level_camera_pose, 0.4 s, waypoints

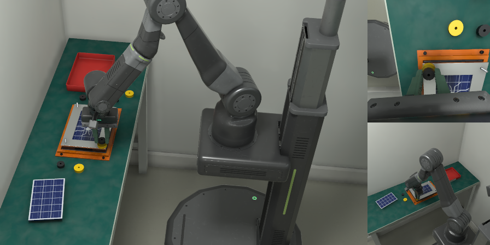R -216 1316 1342, 0 100 0, -100 0 1, 24. Base. Camera 1376, 3 68 74, 100 -4 0
R446829585500600500400500501024 B500500500

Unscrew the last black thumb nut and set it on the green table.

R446829585500600500433500426017
